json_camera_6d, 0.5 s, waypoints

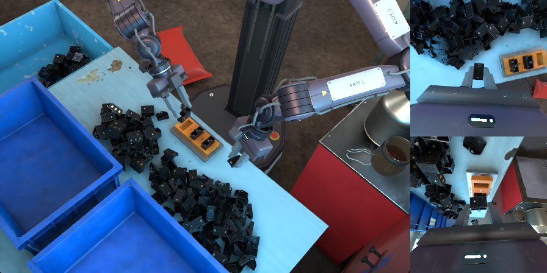R -69 -82 1155, 41 80 44, 61 -60 53, 41. L 85 63 1076, -36 63 69, -47 -76 45, 22. Base. Camera 1043, 6 -53 -85
{"right": {"position": [-0.069, -0.082, 1.155], "rotation": [-0.681, -0.049, 0.730, 0.607, -0.596, 0.526], "gripper": 0.041}, "left": {"position": [0.085, 0.063, 1.076], "rotation": [-0.806, 0.166, -0.568, -0.471, -0.762, 0.445], "gripper": 0.022}, "base": [0.000, 0.000, 0.000]}

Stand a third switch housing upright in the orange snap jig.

{"right": {"position": [-0.064, -0.071, 1.176], "rotation": [-0.547, -0.069, 0.834, 0.701, -0.583, 0.411], "gripper": 0.031}, "left": {"position": [0.085, 0.063, 1.076], "rotation": [-0.806, 0.166, -0.568, -0.471, -0.761, 0.445], "gripper": 0.000}, "base": [0.000, 0.000, 0.000]}
